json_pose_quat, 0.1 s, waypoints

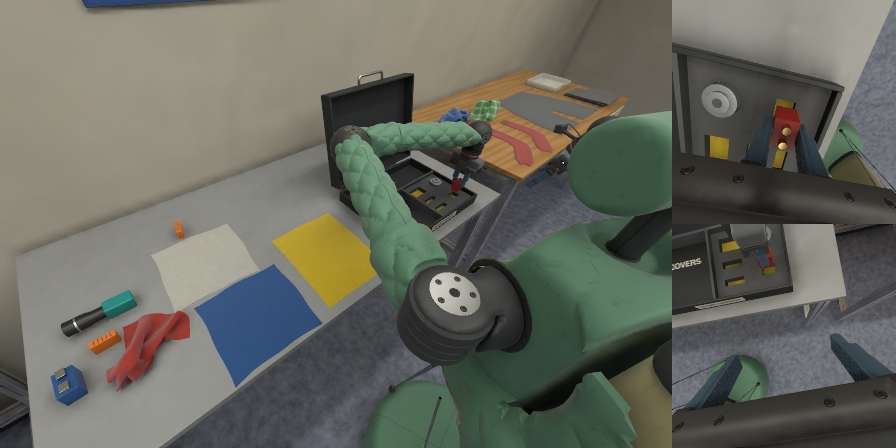R 520 -364 234, 36 22 -91, 50 -86 0, 110. L 713 -232 90, 0 1 -100, -89 -46 -1, 27. Base. Camera -131 481 772, 70 -18 -69, -22 -98 4
{"right": {"position": [0.520, -0.364, 0.234], "rotation": [0.058, -0.943, -0.254, -0.209], "gripper": 0.110}, "left": {"position": [0.713, -0.232, 0.090], "rotation": [0.005, -0.854, 0.521, 0.003], "gripper": 0.027}, "base": [0.000, 0.000, 0.000]}

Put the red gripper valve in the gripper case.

{"right": {"position": [0.520, -0.363, 0.234], "rotation": [0.057, -0.944, -0.250, -0.209]}, "left": {"position": [0.713, -0.232, 0.072], "rotation": [0.005, -0.854, 0.520, 0.001], "gripper": 0.022}}
